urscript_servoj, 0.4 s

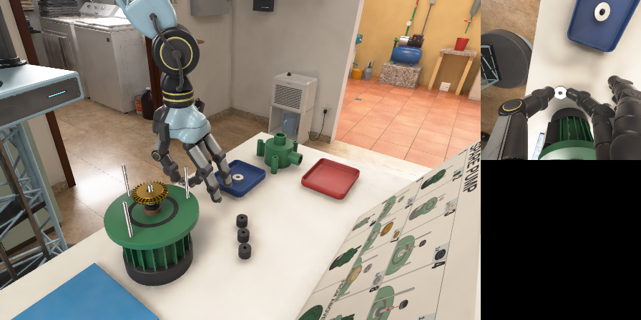R joints 14 33 27 123 -29 31 36, 589 79 86, -1 0 -100, 100 -2 -1, 19, tips 0 -23 176, 30 94 176, 0 19 178, -30 96 176. Torso joints 565. Base. Camera 896 -412 467, -29 81 -51, 94 35 3
servoj([0.2481, 0.5804, 0.4724, 2.1410, -0.5041, 0.5369, 0.6244])
rq_move(222)
set_thumb([0.000, -0.023, 0.176])
set_index([0.030, 0.094, 0.176])
set_middle([0.000, 0.019, 0.178])
set_ring([-0.030, 0.096, 0.176])
set_torso([0.565])
set_base([0.000, 0.000, 0.0000])

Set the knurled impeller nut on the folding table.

servoj([0.1221, 0.6628, 0.3394, 2.1474, -0.5508, 0.4136, 0.7914])
rq_move(247)
set_thumb([0.000, -0.013, 0.172])
set_middle([0.000, 0.002, 0.171])
set_base([0.000, 0.000, -0.0003])
